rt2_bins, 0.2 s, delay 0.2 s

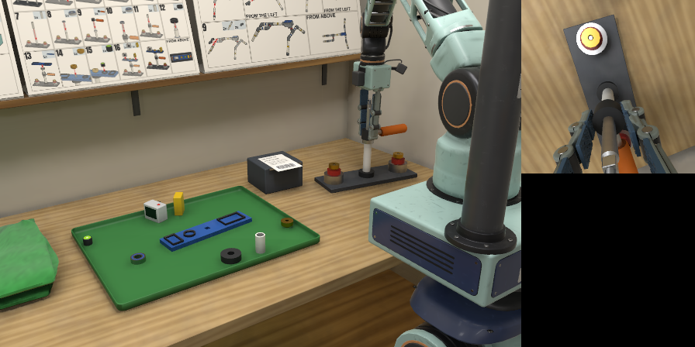R 567 -275 150, 0 0 -100, 98 -19 0, 37. Base. Camera -451 705 568, 79 -49 -36, -53 -85 -2

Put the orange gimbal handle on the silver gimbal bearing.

0 128 128 127 128 128 128 163 128 128 128
